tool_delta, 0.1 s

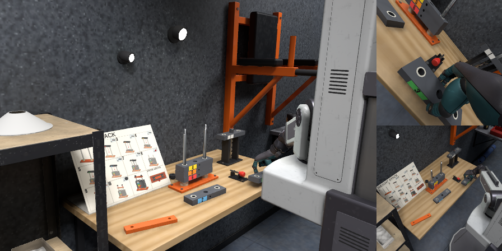R 371 552 1438, 5 100 7, -83 0 56, 49, tips 16 9 123, 24 74 123, 7 71 124, -8 28 69, -16 30 59. Base. Camera 586, 0 21 98, 100 -2 0

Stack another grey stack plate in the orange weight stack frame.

R499500482500500500485t501531493i498480496m498482492r500500496l500501499 B500500500
